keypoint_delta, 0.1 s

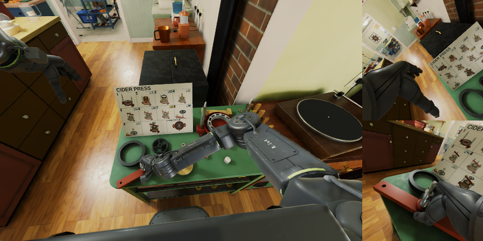R -169 618 195, -32 92 -23, -55 2 84, 26, tips 12 20 104, 17 59 105, 3 59 104, -11 58 102, -24 57 92. L -314 235 304, 0 100 0, 10 0 -99, 81, tips 13 10 103, 18 -89 104, 3 -90 105, -11 -90 102, -24 -88 86. Base. Head -6 52. Camera 647, 0 78 62, 100 0 0

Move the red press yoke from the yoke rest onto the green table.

R500501500493500510507499489t500499500i500500500m500500500r500500500l500500500 L500500500500500500500500500 B500500500
